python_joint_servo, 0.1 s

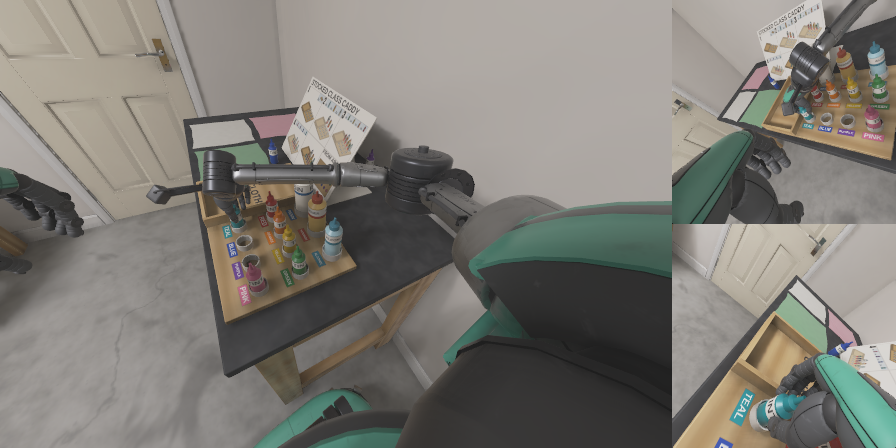R joints 80 32 -83 93 36 -77 72, 603 -90 76, 6 -5 -100, 99 -14 7, 24, tips 15 28 124, 21 67 126, 4 67 125, -13 62 122, -28 63 109. L joints 73 57 -46 120 82 -79 11, 462 140 246, 1 0 -100, -71 70 -1, 42, tips 15 -18 125, 22 -75 126, 4 -75 125, -12 -75 122, -28 -78 109. Torso joints 251. Base. Head -35 40. Camera 120 -48 485, 55 -43 -71, -56 -82 7
right.servo_j([1.395, 0.556, -1.444, 1.617, 0.631, -1.342, 1.264])
right.gripper.move(0.024)
right.move_thumb(0.015, 0.028, 0.124)
right.move_index(0.021, 0.067, 0.126)
right.move_middle(0.004, 0.067, 0.125)
right.move_ring(-0.013, 0.062, 0.122)
right.move_little(-0.028, 0.063, 0.109)
left.servo_j([1.268, 1.002, -0.811, 2.086, 1.431, -1.387, 0.196])
left.gripper.move(0.042)
left.move_thumb(0.015, -0.018, 0.125)
left.move_index(0.022, -0.075, 0.126)
left.move_middle(0.004, -0.075, 0.125)
left.move_ring(-0.012, -0.075, 0.122)
left.move_little(-0.028, -0.078, 0.109)
torso.move(0.251)
base.move(0.000, 0.000, 0.000)
head.move(-0.602, 0.699)

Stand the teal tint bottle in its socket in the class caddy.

right.servo_j([1.394, 0.555, -1.444, 1.616, 0.630, -1.341, 1.264])
right.gripper.move(0.026)
right.move_thumb(0.015, 0.027, 0.124)
right.move_index(0.021, 0.068, 0.126)
right.move_middle(0.004, 0.068, 0.125)
right.move_ring(-0.013, 0.064, 0.122)
right.move_little(-0.028, 0.065, 0.109)
left.move_thumb(0.015, -0.019, 0.125)
left.move_index(0.022, -0.076, 0.126)
